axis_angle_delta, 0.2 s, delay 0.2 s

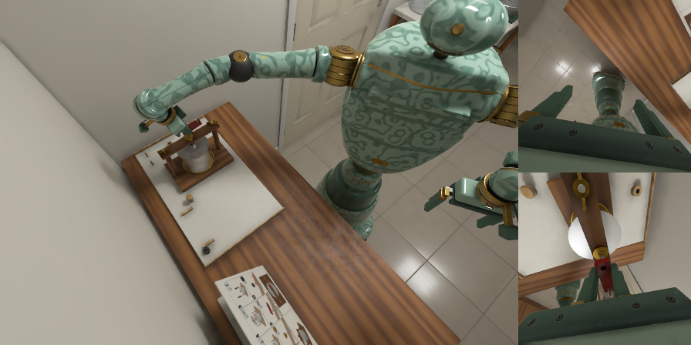R 323 -691 261, -38 8 -92, -50 -86 13, 23. L 399 139 386, -1 0 -100, 1 -100 0, 110. Base. Camera 782 -208 1004, -45 -20 -87, -37 93 -2

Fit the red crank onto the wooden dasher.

right position: -0.3 0.1 -0.5; gripper: 0.0
left position: 0.0 0.0 0.0
